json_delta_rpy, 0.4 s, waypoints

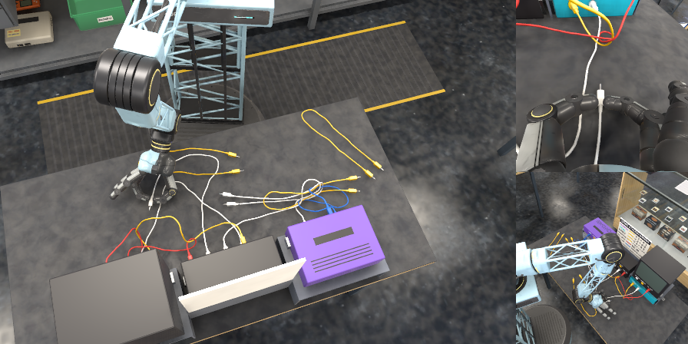R 601 -139 11, 75 -20 -63, -14 -98 14, 6, tips 0 -18 157, 30 115 165, 0 12 159, -30 120 161. Base. Camera 1095 138 1374, -41 5 -91, 0 100 6

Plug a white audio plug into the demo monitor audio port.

{"arm": {"position": {"x": 0.5, "y": -0.8, "z": 28.8}, "rotation": {"roll": 0.1, "pitch": -0.3, "yaw": 0.2}, "grip": 0.00, "thumb": {"thumb_x": 0.0, "thumb_y": 17.2, "thumb_z": -9.8}, "index": {"index_x": 0.0, "index_y": -12.3, "index_z": 8.2}, "middle": {"middle_x": 0.0, "middle_y": -26.9, "middle_z": -17.7}, "ring": {"ring_x": 0.0, "ring_y": -13.0, "ring_z": 8.8}}}
